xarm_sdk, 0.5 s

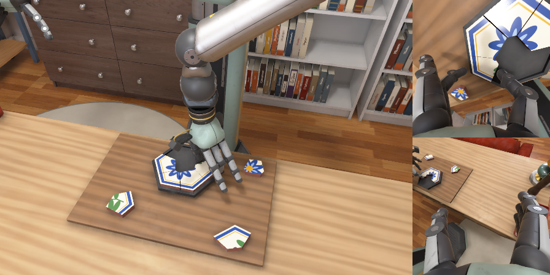R 460 -330 270, 61 46 -64, 60 -80 0, 126, tips 0 -75 145, 23 74 147, 0 74 147, -23 74 147. L 504 215 57, 5 11 -99, -50 -86 -11, 56, tips 0 40 145, 23 -90 139, 0 -35 147, -23 -90 139. Base. Camera 1019 418 693, -66 -27 -70, -37 93 0
right.set_servo_cartesian([460.2, -330.0, 270.3, 179.9, -50.1, 37.1])
right.set_gripper_position(850)
right.move_thumb(0.0, -75.3, 145.1)
right.move_index(23.0, 73.7, 146.7)
right.move_middle(0.0, 73.7, 146.7)
right.move_ring(-23.0, 73.7, 146.7)
left.set_servo_cartesian([504.2, 214.8, 56.8, -173.4, 0.8, -30.1])
left.set_gripper_position(380)
left.move_thumb(0.0, 39.6, 144.9)
left.move_index(23.0, -90.0, 139.4)
left.move_middle(0.0, -34.5, 146.6)
left.move_ring(-23.0, -90.0, 139.4)
base.move(0.0, 0.0, 0.0)

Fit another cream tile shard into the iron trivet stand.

right.set_servo_cartesian([460.1, -329.9, 270.4, 179.9, -50.1, 37.1])
right.move_index(23.0, 73.6, 146.8)
right.move_middle(0.0, 73.6, 146.8)
right.move_ring(-23.0, 73.6, 146.8)
left.set_servo_cartesian([553.2, 165.2, 70.1, -174.8, -6.3, -23.5])
left.set_gripper_position(567)
left.move_thumb(0.0, 52.4, 145.0)
left.move_index(23.0, -101.3, 130.1)
left.move_middle(0.0, -49.4, 146.7)
left.move_ring(-23.0, -101.3, 130.1)
